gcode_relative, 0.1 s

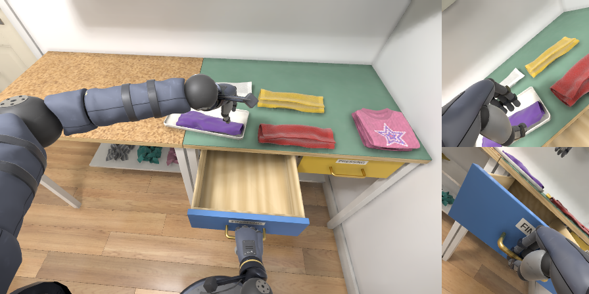R 318 -39 687, 31 3 -95, 95 9 31, 0, tips 16 46 123, 22 53 125, 4 47 123, -13 49 121, -27 57 109. L 608 21 951, 15 -12 -98, -97 20 -17, 31, tips 15 -24 124, 21 -69 125, 4 -69 126, -12 -70 121, -28 -72 110. Base. Head 5 52. Camera 126 7 1401, 61 5 -79, 9 -100 0

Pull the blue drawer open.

T1 G91 G1 X-5.8 Y0.1 Z-0.1 A0.1 B0.8 C0.3 S0.0
T2 G91 G1 X0.0 Y0.0 Z0.0 A0.0 B0.0 C0.0 S30.7
